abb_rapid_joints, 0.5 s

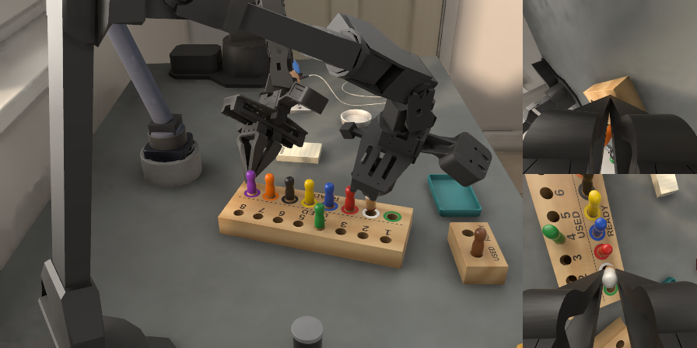R joints 40 13 105 25 57 48, 333 -146 78, -13 35 -93, 37 88 29, 13. L joints 72 26 106 80 23 -43, 151 -70 42, -17 -74 -65, 64 42 -64, 0. Camera 294 -779 494, -15 84 -53, 99 14 -5
T_ROB_R: MoveAbsJ [40.2,13.0,104.9,24.9,56.6,48.0], vmax, fine, tool0;
T_ROB_R: g_MoveTo 12.7;
T_ROB_L: MoveAbsJ [72.2,25.5,105.6,80.4,22.9,-43.1], vmax, fine, tool0;
T_ROB_L: g_MoveTo 0.0;

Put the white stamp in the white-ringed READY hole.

T_ROB_R: MoveAbsJ [40.2,13.9,105.0,24.6,56.4,47.5], vmax, fine, tool0;
T_ROB_R: g_MoveTo 2.7;
